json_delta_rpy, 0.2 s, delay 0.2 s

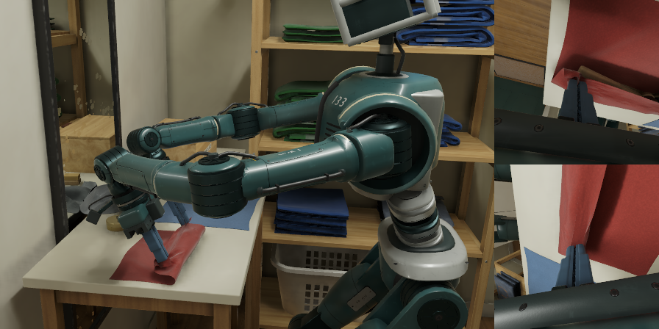R 466 12 49, -43 -2 -90, 84 36 -40, 1. L 468 196 48, -42 -2 -91, 7 -100 -1, 2. Base. Camera 191 1116 542, 11 -95 -30, -99 -12 2

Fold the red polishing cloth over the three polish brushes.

{"right": {"position": {"x": -0.1, "y": -0.1, "z": -0.3}, "grip": 0.00}, "left": {"grip": 0.00}}
